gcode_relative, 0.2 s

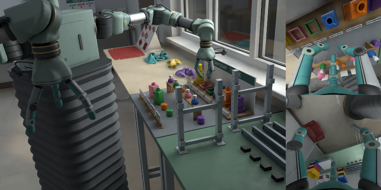R 437 -284 334, 0 0 -100, 0 100 0, 142, tips 0 -82 147, 71 41 147, -71 41 147. L 330 632 142, 0 -1 -100, 90 -44 1, 27, tips 0 22 147, 19 -10 147, -19 -11 147. Base. Camera 1024 -613 620, -63 68 -37, 76 65 -9

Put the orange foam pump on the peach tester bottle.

T2 G91 G1 X-15.9 Y-15.1 Z0.3 A-0.1 B0.4 C22.3 S27.7
